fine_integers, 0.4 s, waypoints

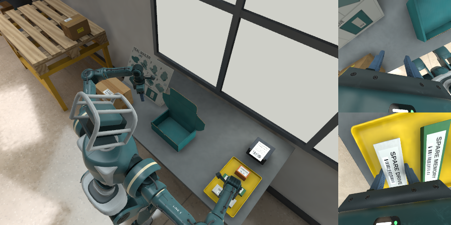R 346 -509 18, 1 0 -100, 100 0 1, 49. L 432 248 190, -1 -9 -100, -67 -74 7, 55. Base. Camera -117 -547 1234, 43 43 -79, 70 -71 -1
34552,-50950,1776,22133,22188,89,4947,43217,24814,18997,28523,-10972,280,5472,0,0,0

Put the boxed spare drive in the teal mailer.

35066,-48823,10063,22288,21984,56,3718,43220,24817,18993,28616,-10791,408,5472,29,22,-2
